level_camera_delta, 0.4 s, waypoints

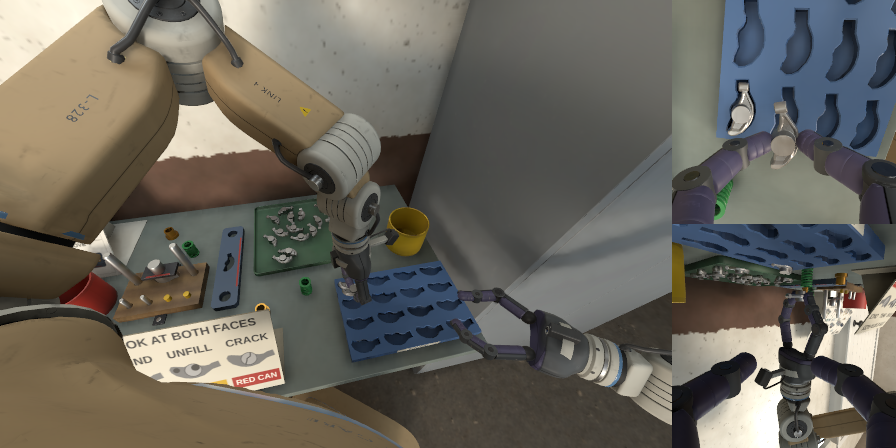R 214 398 169, -86 18 49, -50 0 -87, 39, tips 0 -28 146, 0 27 146. L 35 453 239, 7 100 -4, 39 -7 -92, 15, tips 0 17 145, 0 -15 146. Base. Head 25 47. Camera 1347, 0 73 68, 100 0 0

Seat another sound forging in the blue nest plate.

R500500500500500500501t500499500i500500500 L501513496506517509485t500491497i500515494 B500500500 E499500
